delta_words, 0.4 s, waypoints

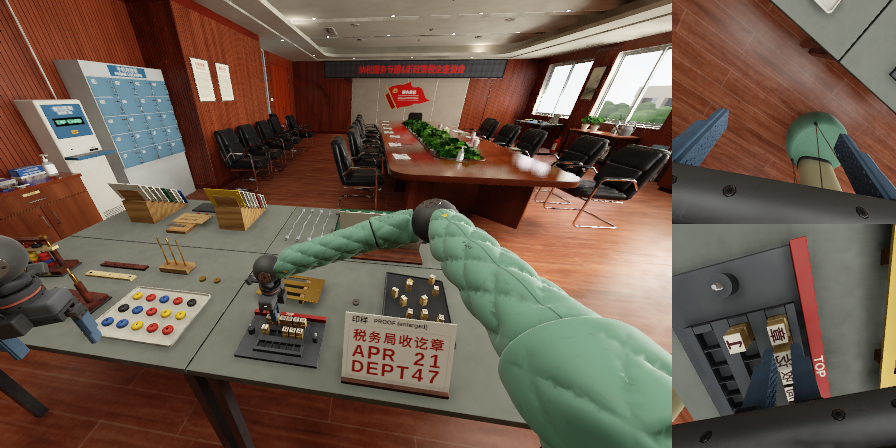R -207 675 560, 0 100 0, 14 0 99, 15. L -559 443 296, 0 100 0, 96 0 28, 110. Camera 736, 0 48 88, 100 -1 0

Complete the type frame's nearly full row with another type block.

R down 9 open 15 L right 0 tipaway 0
